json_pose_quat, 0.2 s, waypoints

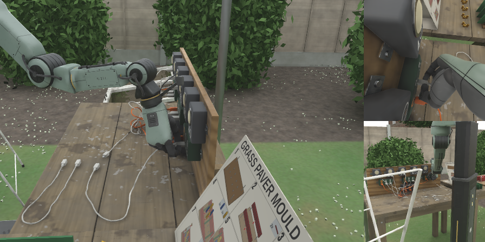R 509 -625 131, 66 10 -75, -57 -59 -57, 2, tips 20 41 129, 25 69 132, 8 55 75, -13 52 67. Base. Camera -84 -1376 613, 58 72 -38, 79 -62 3
{"arm": {"position": [0.509, -0.625, 0.131], "rotation": [0.199, -0.842, 0.407, -0.294], "gripper": 0.002, "thumb": [0.020, 0.041, 0.129], "index": [0.025, 0.069, 0.132], "middle": [0.008, 0.055, 0.075], "ring": [-0.013, 0.052, 0.067]}, "base": [0.000, 0.000, 0.000]}

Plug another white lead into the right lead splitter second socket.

{"arm": {"position": [0.509, -0.625, 0.132], "rotation": [0.197, -0.842, 0.406, -0.296], "gripper": 0.000, "thumb": [0.026, 0.067, 0.114], "index": [0.030, 0.042, 0.114]}, "base": [0.000, 0.000, 0.001]}
